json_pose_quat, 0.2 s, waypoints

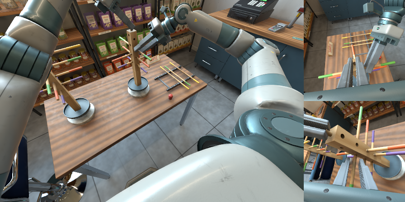R 672 -266 1106, 40 68 -61, 11 -70 -70, 26. L 718 -256 1211, 6 -64 -77, -100 -10 0, 9. Base. Camera 122 -40 1421, 54 -30 -79, -49 -87 0
{"right": {"position": [0.672, -0.266, 1.106], "rotation": [0.386, -0.898, 0.027, -0.211], "gripper": 0.026}, "left": {"position": [0.718, -0.256, 1.211], "rotation": [0.227, 0.696, -0.633, 0.252], "gripper": 0.009}, "base": [0.000, 0.000, 0.000]}

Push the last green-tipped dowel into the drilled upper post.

{"right": {"position": [0.672, -0.265, 1.106]}, "left": {"position": [0.718, -0.257, 1.211], "rotation": [0.231, 0.697, -0.628, 0.256], "gripper": 0.000}}
